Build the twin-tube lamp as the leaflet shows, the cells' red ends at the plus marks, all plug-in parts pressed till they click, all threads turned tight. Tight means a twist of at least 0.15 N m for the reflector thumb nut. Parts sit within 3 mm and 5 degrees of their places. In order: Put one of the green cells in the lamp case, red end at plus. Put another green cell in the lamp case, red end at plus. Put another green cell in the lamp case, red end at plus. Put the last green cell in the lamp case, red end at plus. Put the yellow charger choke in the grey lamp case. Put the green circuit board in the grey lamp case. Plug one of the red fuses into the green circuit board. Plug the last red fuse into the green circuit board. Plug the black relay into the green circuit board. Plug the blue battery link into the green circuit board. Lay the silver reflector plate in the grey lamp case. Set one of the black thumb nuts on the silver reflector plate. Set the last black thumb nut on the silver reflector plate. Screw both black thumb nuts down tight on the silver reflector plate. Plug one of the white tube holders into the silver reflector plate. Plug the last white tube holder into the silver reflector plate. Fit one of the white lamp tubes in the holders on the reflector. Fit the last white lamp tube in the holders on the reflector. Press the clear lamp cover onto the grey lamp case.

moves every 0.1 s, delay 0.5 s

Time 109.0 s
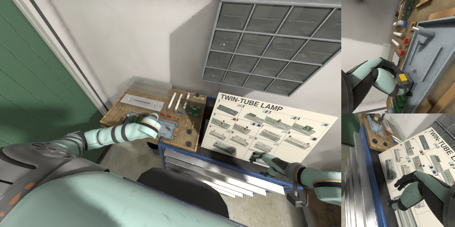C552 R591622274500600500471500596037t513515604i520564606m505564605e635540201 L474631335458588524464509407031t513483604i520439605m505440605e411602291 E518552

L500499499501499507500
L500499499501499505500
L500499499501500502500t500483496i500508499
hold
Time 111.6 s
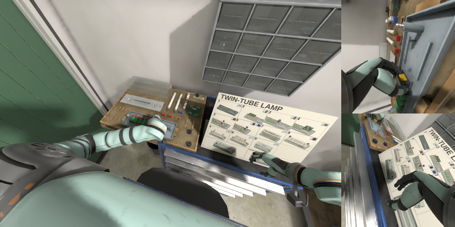C552 R591622274500600500471500596037t513515604i520564606m505564605e635540201 L474633335445580524464503407032t513483604i520439606m505439605e417606290 E518552

Li500495500
hold
hold
hold
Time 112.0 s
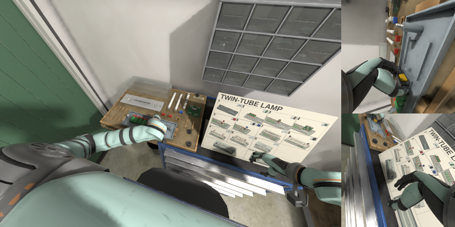C552 R591622274500600500471500596037t513515604i520564606m505564605e635540201 L474633334445580524464503407036t512485605i521436606m505436605e417606290 E518552

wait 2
L499497499
L499494499
L499489500e501499502
L501486501500500499500
L514484507497500494500
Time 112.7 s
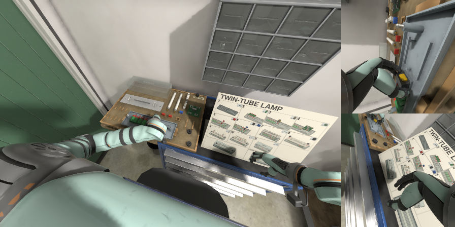C552 R591622274500600500471500596037t513515604i520564606m505564605e635540201 L474633334445580524464503407045t512489604i521432606m505432605e417606290 E518552

L529484513493500489500
L536489517492500486500
L538495518492500484500e523495519
L538498518491500484500e520491520
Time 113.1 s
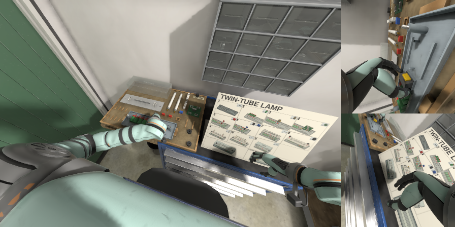C552 R591622274500600500471500596037t513515604i520564606m505564605e635541201 L475630335445580524464503407045t512489604i521432606m505432605e418606291 E518552

L537498518491500483500
L537497518491500482500
L536498518492500483500
L537498518492500483500
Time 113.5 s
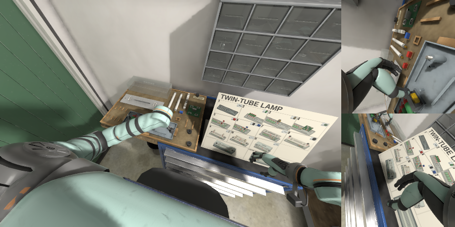C552 R591622274500600500471500596037t513515604i520564606m505564605e635540201 L490626341462592513465499407045t512489604i521432606m505432605e429606297 E518552

L537498518491500483500
L537499518491500483500
L537499519492499482500
L537500519492499482500
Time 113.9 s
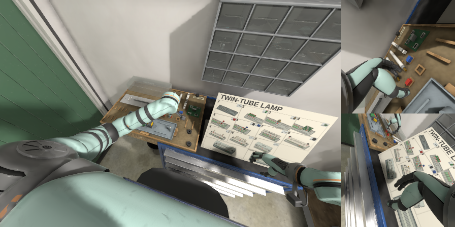C552 R591622274500600500471500596037t513515604i520564606m505564605e635541201 L508626349486599499464494407045t512490604i521432606m505432605e439603303 E518552

L535502518493500483500
L526507513495500488500
L515510507497499493500
L506508503
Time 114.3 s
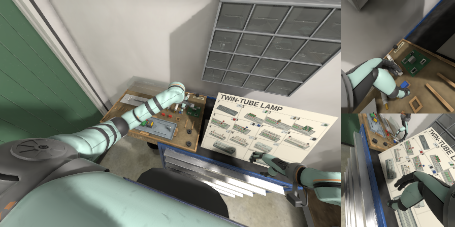C552 R591622274500600500471500596037t513515604i520564606m505564605e635541200 L526626357510598485463490408045t512490604i521432606m505432605e449599308 E518552

L500504500
L498501499501500499500
hold
L498499500
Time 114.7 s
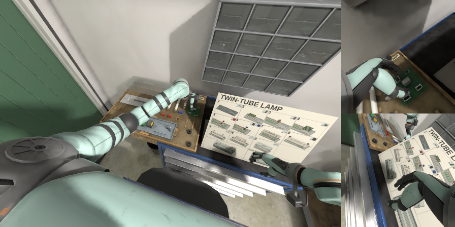C553 R591622274500600500471500596037t513515604i520564606m505564605e635540200 L539629362527593475461487409045t512490604i521432606m505432605e457597309 E518552

hold
hold
hold
Lt500493500i499506500m500506500
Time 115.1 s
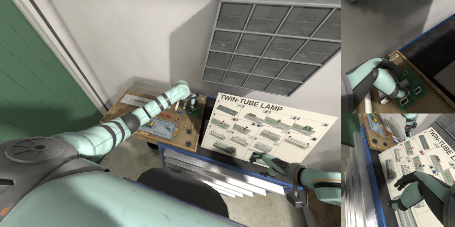C552 R591622274500600500471500596037t513515604i520564606m505564605e635540200 L539630363529593476461488409045t512490604i521432606m505432605e457597309 E518552

Lt500487500i499511500m500511500
Li500513499m500512500
Lt501496499i500502499m500502499
Lt501492498i500504499m500504499
Lt500498500i500503500m500503500
Lt500497500i500503500m500503500
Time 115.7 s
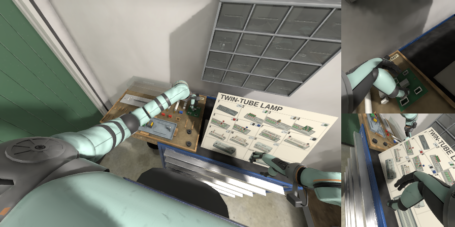C552 R591622274500600500471500596037t513515604i520564606m505564605e635541200 L539630363529593476461489409035t512484605i520437606m505437605e457597309 E518552

Lt500492498i499505499m500505499
Lt500501500i500499500m500500501
Lt500497500i500502500m500502500
Lt500504502i500499501m500499501
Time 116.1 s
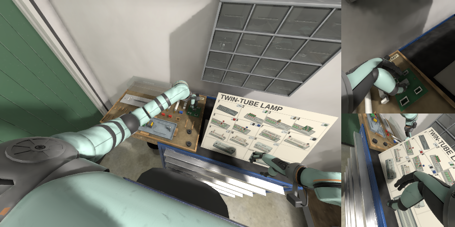C552 R591622274500600500471500596037t513515604i520564606m505564605e635541200 L539630363529593476461489409019t513475603i520444605m505444605e457597309 E518552

L499498499t500503501m500499500
L499502499i500499500
L499508498
L499511498
L499508499
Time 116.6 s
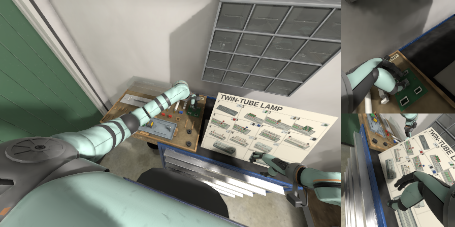C552 R591622274500600500471500596037t513515604i520564606m505564605e635541200 L539630363529593476461489409014t513473604i520446605m505447605e457597309 E518552

L498504499
L498501499
hold
hold
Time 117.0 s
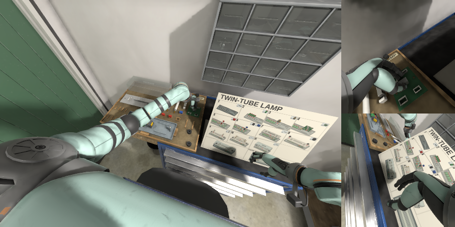C552 R591622274500600500471500596037t513515604i520564606m505564605e635541200 L540634362529593476461488409018t513476604i520445605m505445605e457598308 E518552

hold
hold
Lt500497500i500502500m500503500
Lt500495500i500504500m500505500
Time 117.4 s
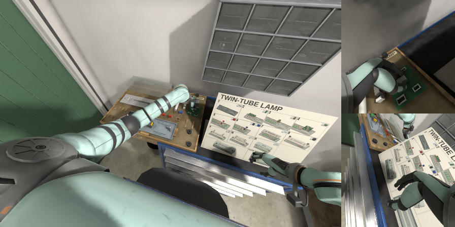C552 R591622274500600500471500596037t513515604i520564606m505564605e635541200 L539635362529593476461489409018t513476604i520445605m505445605e457599308 E518552

Lt500495500i500504500m500505500
Lt500495500i500504500m500505500
Lt500501500i500504500m500501500
Lt500501500
Lt500493498i500502499m500503498
Lt501485495i499503498m500506497
Lt502481493i499505497m499508496
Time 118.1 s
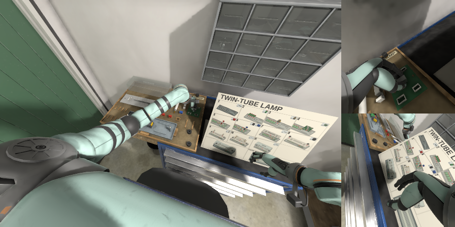C552 R591622274500600500471500596037t513515604i520564606m505564605e635541200 L539635362529593476461489409010t513472605i520449605m505450606e457599308 E518552

Lt502483494i499506498
hold
Lt502485495m500508497
Li499507498
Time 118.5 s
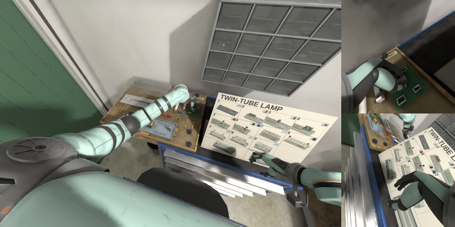C552 R591622274500600500471500596037t513515604i520564606m505564605e635541200 L539635362529593476461489409008t513471604i520451605m506451605e457599308 E518552

L499498500
L499492499
L498484499
L496470498501502499500
L495457496503505499500
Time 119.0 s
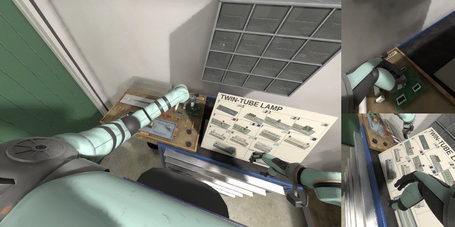C552 R591622274500600500471500596037t513515604i520564606m505564605e635541200 L539635362529593476461489409007t513471604i520451605m505451605e457599308 E518552

L490454493507511497500
L486458490511517495500
L483472488514522494500
L482485488515526494500
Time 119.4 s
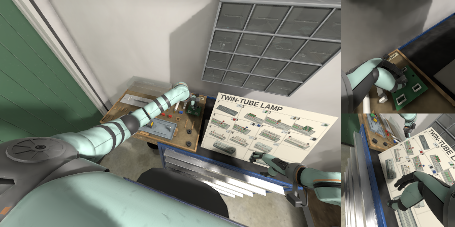C553 R591622274500600500471500596037t513515604i520564606m505564605e635540200 L539628362529593477460489409007t513470604i520450605m506451605e456597309 E518552

L482494488516528495500
L483498488517528496500
L483499488516528498500
L482499488515529501500
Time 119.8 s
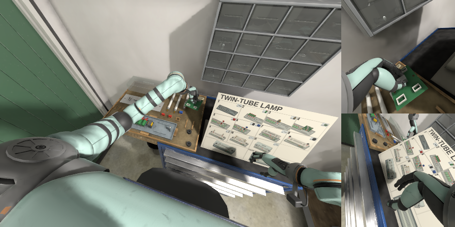C552 R591622274500600500471500596037t513515604i520564606m505564605e635540200 L534612359530594485440506421007t513470604i520450605m506451605e446597310 E518552

L483499488514529503500
L483498487514530504500
L483498487513530506500e493490507
L483499488511530507500e497489508
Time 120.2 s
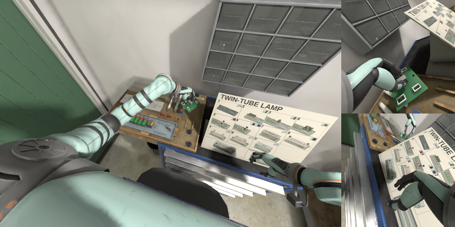C552 R591622274500600500471500596037t513515604i520564606m505564605e635540200 L527611354531595496414526456007t513470604i520450605m506451605e435597308 E518552

L483499488510530508500
L483498488510530509500
L483499488510530510500
L484498488509530510500
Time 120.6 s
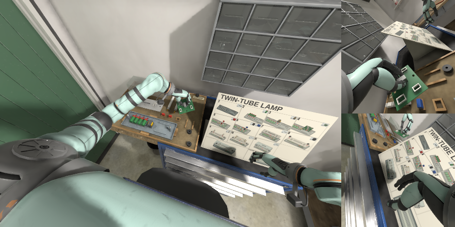C552 R591622274500600500471500596037t513515604i520564606m505564605e635540200 L520610349524597505403524504007t513470604i520450605m506451605e429593310 E518552

L483498488508530510500
L483499488507530511500
L484499488506530513500
L484498488505530514500
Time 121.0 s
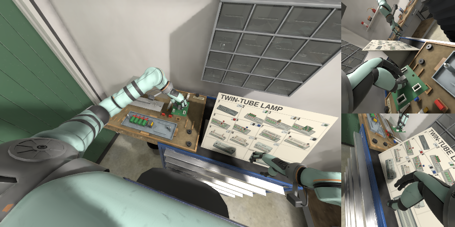C553 R591622274500600500471500596037t513515604i520564606m505564605e635540200 L512611344515598512413508549007t513470604i520450605m506451605e428587314 E518552

L484498488502529515500
L485499488500528517500
L485499489499528519500
L485500489498527519500
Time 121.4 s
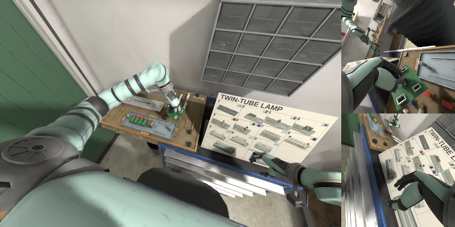C553 R591622274500600500471500596037t513515604i520564606m505564605e635540200 L505611339506598519444488582007t513470604i520450605m506451605e429579319 E518552

L485507489496526519500
L485515489495525519500e524481508
L487526491496519514500e520493504
L489534493497512509500
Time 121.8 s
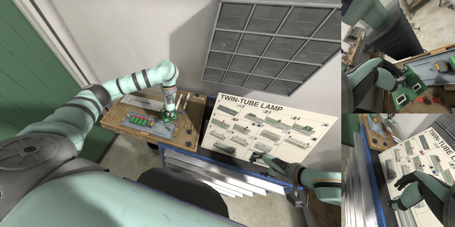C553 R591622274500600500471500596037t513515604i520564606m505564605e635540200 L498611334490597521488478597007t513470604i520450605m506451605e435568325 E518552

L493531495498507505500
L496522497499504502500
L497512498
L498505499
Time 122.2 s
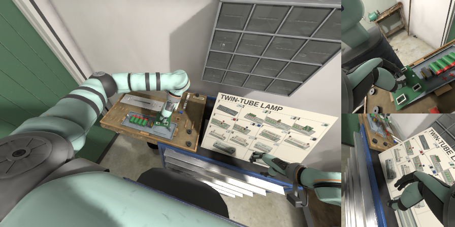C552 R591622274500600500471500596037t513515604i520564606m505564605e635540200 L491618330473594522528485595007t513470604i520450605m506451605e443562328 E518552

hold
L499499499
hold
hold
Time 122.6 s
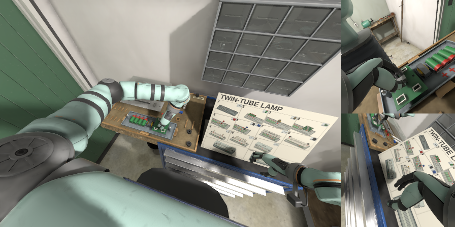C553 R591622274500600500471500596037t513515604i520564606m505564605e635540200 L490629329470593522535489593007t513470604i520450605m506451605e446569326 E518552

hold
L499500500496500501500
L500501500492500502500
L500503499494500502500
L500504499t500486495i498508497m499508496
L499504499
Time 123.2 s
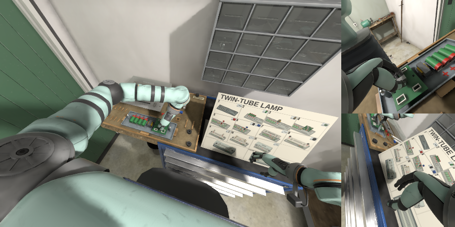C553 R591622274500600500471500596037t513515604i520564606m505564605e635540200 L490629329470593522535489593007t513470604i520450605m506451605e445569326 E518552

L498503499
L498502499
L499501499
hold
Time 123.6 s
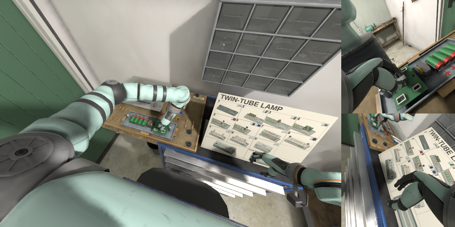C553 R591622274500600500471500596037t513515604i520564606m505564605e635540200 L490631329468593515535497594007t513470604i520450605m506451605e449570326 E518552

hold
hold
Lt500493498i499504499m500504498
Lt500501500i500501500m500501500
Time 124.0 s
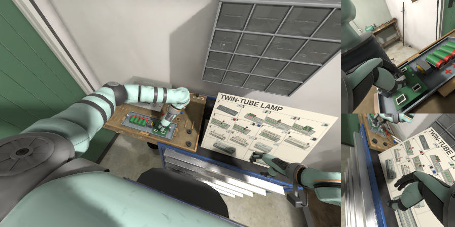C552 R591622274500600500471500596037t513515604i520564606m505564605e635540200 L490633329468593515535497594007t513470604i520451605m505451605e449571326 E518552

Li500499500m500499500
Lt500501500i500498500m500498500
Lt500501500i500497500m500498500
Lt500502500i500497500m500497500
Lt500509500i500492500m500492500
Lt500508500
Li500495500
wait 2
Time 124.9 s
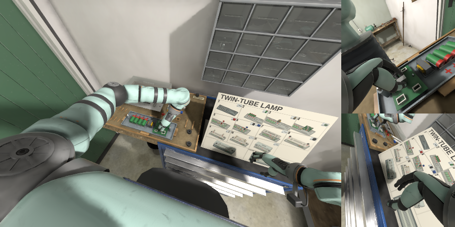C553 R591622274500600500471500596037t513515604i520564606m505564605e635540200 L490633329468593515535497594013t513473605i520447605m505448605e449571326 E518552

hold
hold
L499498499
L499497499
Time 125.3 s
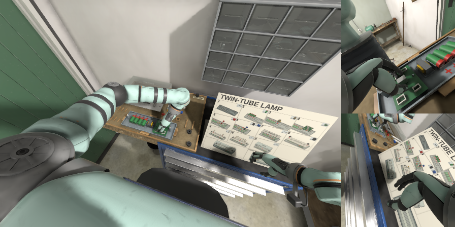C553 R591622274500600500471500596037t513515604i520564606m505564605e635540200 L490633329468593515535497594028t513481605i520440605m505441605e449571326 E518552

L498495499
L498492500
L499488500e500487504
L499484507500500497500e497483505
L498480520499500492500
L498483529499500488500
L498491532499500484500
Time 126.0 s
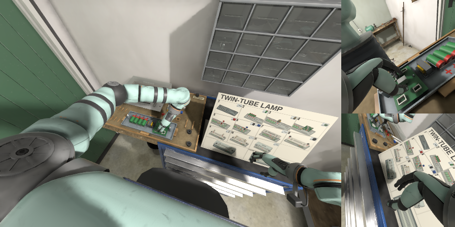C553 R591622274500600500471500596037t513515604i520564606m505564605e635540200 L490631329468593515535497593028t513481605i520440605m505441605e448569326 E518552

L498499534499500483500
L498504534499500483500
L498509528499500486500
L498515517500500493500
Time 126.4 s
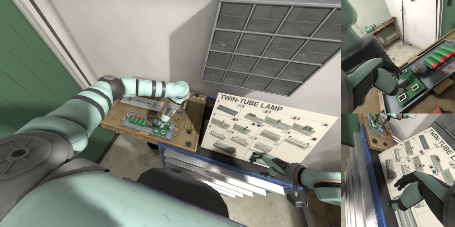C552 R591622274500600500471500596037t513515604i520564606m505564605e635540200 L490625335476596514535495594028t513481605i520440605m505441605e445564328 E518552

L499514507
L500508501501500499500
hold
L499500499
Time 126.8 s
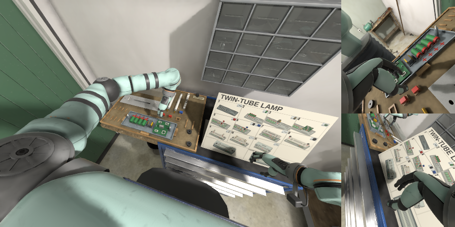C553 R591622274500600500471500596037t513515604i520564606m505564605e635540200 L491625350500599512532489594028t513481605i520440605m505441605e443569326 E518552

hold
hold
hold
hold
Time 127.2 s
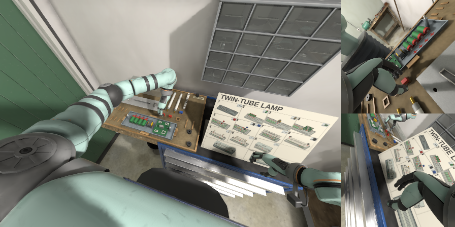C553 R591622274500600500471500596037t513515604i520564606m505564605e635540200 L491630353504599511532488594028t513481605i520440605m505441605e444572325 E518552

L500505498t500495500i500505500m500505500
L500512497500499500500t500495499i500503499m500502499
L499511498t500498500i500502500m500502500
L499506499t500498500i500501500m500501500
L499502499t501492498i500504499m500504499
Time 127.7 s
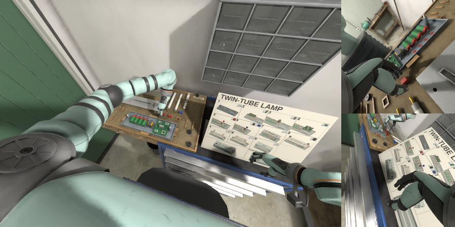C553 R591622274500600500471500596037t513515604i520564606m505564605e635540200 L491631353504599512532488594028t513481605i520440605m505441605e444572325 E518552

Lt500499500i500501500m500501500
Lt500495499i500503500m500503499
Lt499503501i500500501m500500501
Lt500499500i500501500m500501500
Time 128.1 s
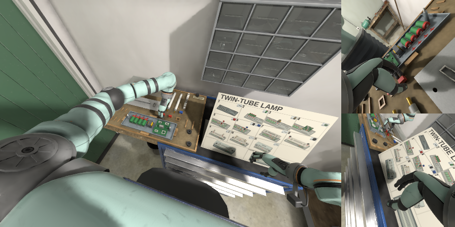C553 R591622274500600500471500596037t513515604i520564606m505564605e635540200 L491635353504599512531488594021t513477604i520443605m505444605e445575324 E518552

Lt500499501i500504500m500503501
Lt500497501i500505500m500505500
Lt500497500i500505500m500505500
Lt500495500i500505500m500500499
Lt500499500i500501500m500502499
Lt500493498i499504499m500505498
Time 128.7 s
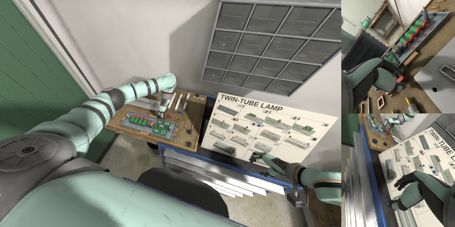C553 R591622274500600500471500596037t513515604i520564606m505564605e635540200 L491635353504599512531488594015t513474604i520446605m505446605e445576324 E518552

Lt501487495i498507497m500508497
Lt502484494i498509496m500510496
hold
Lt502487495m499510496
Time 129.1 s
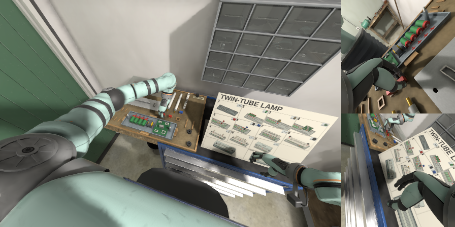C552 R591622274500600500471500596037t513515604i520564606m505564605e635540201 L491635353504599512531488594009t513471605i520450606m505448606e446575324 E518552

hold
hold
L499493501
L499485500
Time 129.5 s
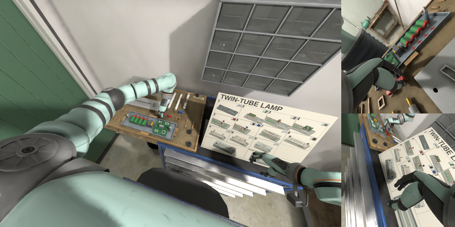C552 R591622274500600500471500596037t513515604i520564606m505564605e635540201 L491635353504599512531488594006t513469604i520450605m506448605e446575324 E518552

L497474495
L495467487
L491472474m500507497
L488483462
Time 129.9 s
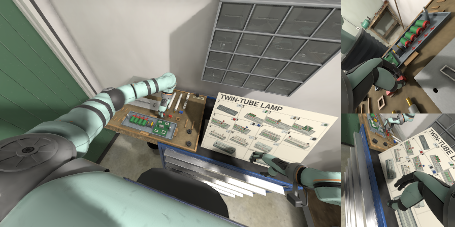C552 R591622274500600500471500596037t513515604i520564606m505564605e635540201 L491635353504599512531488594006t513469604i520451605m505449605e445575324 E518552

L486492457e470501493
L486499457e476506492
L487508462e480511490
L489516468
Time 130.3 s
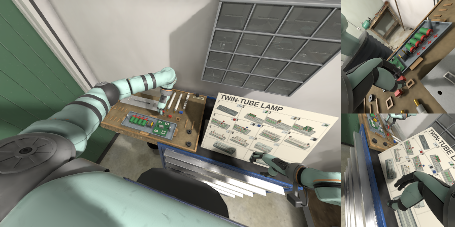C553 R591622274500600500471500596037t513515604i520564606m505564605e635540200 L490624349504599513531487594006t513469604i520451605m505450605e437568325 E518552

L494517479
L497515490
L498510496499500501500
L499504498
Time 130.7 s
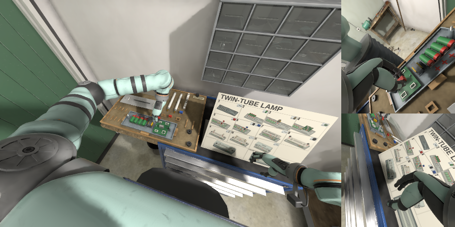C552 R591622274500600500471500596037t513515604i520564606m505564605e635540201 L485622331504599513531486594006t513469604i520451605m506450605e425570322 E518552

hold
hold
L499499500
hold
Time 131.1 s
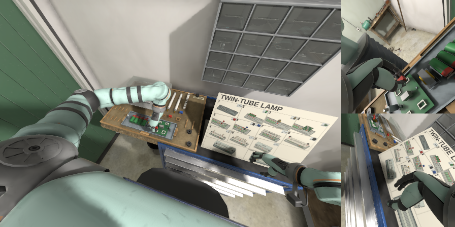C552 R591622274500600500471500596037t513515604i520564606m505564605e635541201 L482629324504599512531488594006t513469604i520451605m506450605e423575319 E518552

L499499499
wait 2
L499500499497499500500
L499501499494498500500
L499503500496498500500
L499504500
